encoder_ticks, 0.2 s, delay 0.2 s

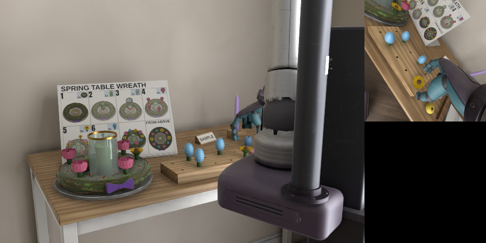R joints 62 23 0 120 62 39 -117, 336 -284 901, 0 1 -100, 100 9 0, 66, tips 15 7 124, 24 87 126, 6 87 125, -10 40 66, -22 39 59. Torso joints 647. Base. Camera -348 844 1273, 64 -74 -23, -76 -65 -1
2755,2308,2048,3408,2748,2496,717,66,15,7,124,24,87,126,6,87,125,-10,40,66,-22,39,59,647,0,0,2048

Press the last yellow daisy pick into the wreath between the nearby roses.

2761,2336,2059,3410,2779,2477,679,55,15,13,124,24,82,126,6,82,125,-10,40,66,-21,40,58,647,0,0,2048
